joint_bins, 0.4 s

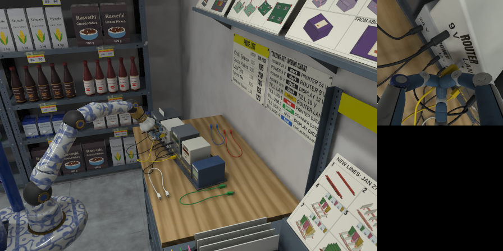R joints -24 36 2 68 -23 50 95, 689 223 952, 53 -5 -85, 43 -85 32, 0, tips 0 -8 135, 9 3 130, -4 5 136. Torso joints 397. Base. Camera 225 -1184 1790, 37 80 -46, 90 -43 -2

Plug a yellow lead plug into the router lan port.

128 128 128 128 128 128 128 0 128 128 128 128 128 128 128 128 128 128 128 128 128
